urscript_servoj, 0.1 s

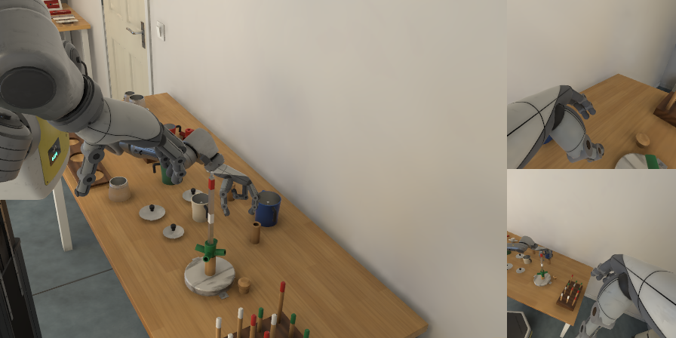R joints 66 133 -41 113 150 -74 -8, 363 -464 689, -11 24 -96, 90 43 0, 104, tips 9 -10 133, 25 112 135, 7 113 135, -11 113 131. L joints 11 34 -35 119 16 -63 68, 571 154 177, 6 -47 -88, -99 -14 0, 57, tips 13 -15 134, 26 -87 135, 7 -88 135, -11 -43 71. Torso joints 901. Base. Camera 471 -1054 1059, 9 85 -52, 100 -7 6
servoj([1.1540, 2.3166, -0.7091, 1.9659, 2.6223, -1.2987, -0.1435]) # right
rq_move(0) # right
set_thumb([0.009, -0.010, 0.133]) # right
set_index([0.025, 0.112, 0.135]) # right
set_middle([0.007, 0.113, 0.135]) # right
set_ring([-0.011, 0.113, 0.131]) # right
servoj([0.1977, 0.5948, -0.6062, 2.0688, 0.2859, -1.0992, 1.1948]) # left
rq_move(115) # left
set_thumb([0.013, -0.015, 0.134]) # left
set_index([0.026, -0.087, 0.135]) # left
set_middle([0.007, -0.088, 0.135]) # left
set_ring([-0.011, -0.043, 0.071]) # left
set_torso([0.901])
set_base([0.000, 0.000, 0.0000])

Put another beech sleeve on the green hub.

servoj([0.1261, 0.5076, -0.5552, 2.0442, 0.0993, -1.1195, 1.3143]) # left
rq_move(116) # left
set_base([0.000, 0.000, -0.0002])
